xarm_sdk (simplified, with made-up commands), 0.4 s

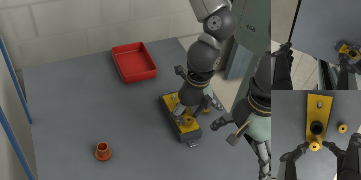R 473 16 64, 1 0 -100, -99 17 -1, 34, tips 0 -27 145, 23 98 133, 0 25 146, -23 98 133. L 524 200 183, 0 0 -100, 0 -100 0, 126, tips 0 76 145, 23 -74 147, 0 -74 147, -23 -74 147. Base. Camera 957 329 785, -44 -50 -74, -76 65 2
right.set_servo_cartesian([473.4, 15.5, 64.4, -179.7, 0.2, -99.7])
right.set_gripper_position(232)
right.move_thumb(0.0, -27.2, 144.5)
right.move_index(23.0, 97.7, 133.4)
right.move_middle(0.0, 24.9, 146.1)
right.move_ring(-23.0, 98.0, 133.2)
left.set_servo_cartesian([523.6, 199.7, 183.1, -180.0, 0.2, 0.0])
left.set_gripper_position(850)
left.move_thumb(0.0, 75.7, 144.9)
left.move_index(23.0, -74.0, 146.6)
left.move_middle(0.0, -74.0, 146.6)
left.move_ring(-23.0, -74.0, 146.6)
base.move(0.0, 0.0, 0.0)

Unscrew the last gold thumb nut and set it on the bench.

right.set_servo_cartesian([478.3, 20.5, 63.4, -179.7, 0.1, -99.1])
right.set_gripper_position(203)
right.move_thumb(0.0, -26.4, 144.6)
right.move_index(23.0, 102.8, 129.4)
right.move_middle(0.0, 20.7, 145.8)
right.move_ring(-23.0, 103.0, 129.2)
left.set_servo_cartesian([523.3, 200.2, 183.2, -180.0, 0.1, 0.0])
base.move(0.0, 0.3, 0.0)
